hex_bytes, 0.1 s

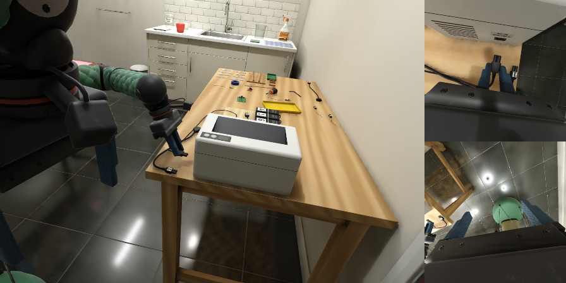R -139 211 193, 0 100 0, -40 0 -92, 110. L -70 441 669, 41 91 -12, -29 1 -96, 19. Base. Camera 493, 5 51 86, 100 -9 0

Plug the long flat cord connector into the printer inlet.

80080080080080080000081780D8088288017B4FFF800800800
